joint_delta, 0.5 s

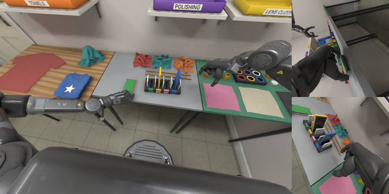R joints 78 65 -68 110 -101 62 -169, 491 -253 171, 0 0 -100, 83 55 0, 50, tips 15 2 125, 15 91 126, 7 44 74, -10 41 66, -21 39 60. L joints 73 69 -115 122 -53 -23 47, 431 193 24, 87 -2 -49, 2 100 0, 57, tips 15 2 124, 15 -95 125, 6 -43 74, -10 -41 66, -22 -39 59. Torso joints 260. Base. Head 8 54. Camera 96 10 555, 53 8 -85, 14 -99 -1

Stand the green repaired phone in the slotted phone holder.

R500500500500500500500501t500500500i500500500m500500500r500500500l500500500 L489495504493488497508494t500494500i500506500m500500500r500500500l500500500 B500500500 E500500
